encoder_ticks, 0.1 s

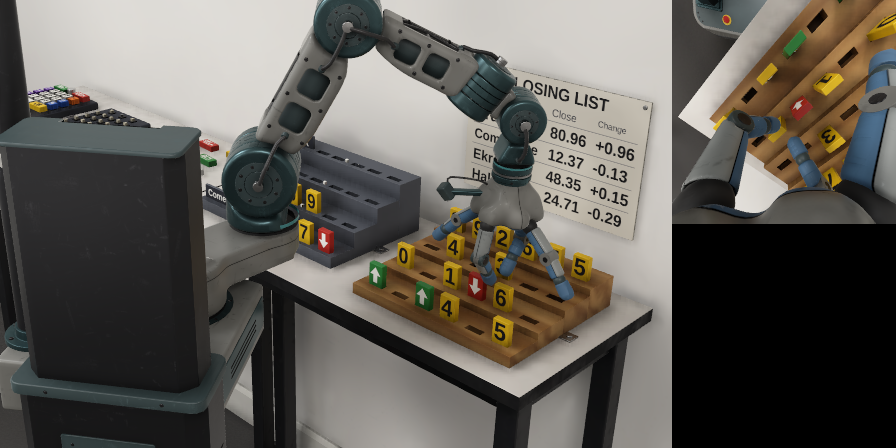R joints 35 47 21 106 -4 56 -43, 268 -457 53, 3 4 -100, 82 -57 0, 21, tips 0 -20 157, 124 0 138, 0 20 158, -124 0 138. Torso joints 553. Base. Camera -1149 -450 764, 90 16 -41, 18 -98 1
2443,2578,2285,3248,2001,2683,1559,21,0,-20,157,124,0,138,0,20,158,-124,0,138,553,0,0,2048

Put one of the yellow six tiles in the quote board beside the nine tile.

2426,2614,2329,3223,2006,2662,1535,21,0,-20,157,124,0,138,0,21,158,-124,0,138,553,0,0,2048
